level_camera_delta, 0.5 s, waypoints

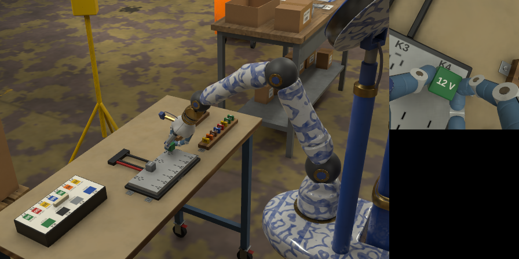R -119 958 1550, -46 84 29, 55 2 83, 16, tips 0 -30 145, 4 8 142, -5 8 143. Base. Camera 1023, -2 50 86, 100 3 0

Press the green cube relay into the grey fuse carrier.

R497507500502495498523t500542473i467475458m536475457
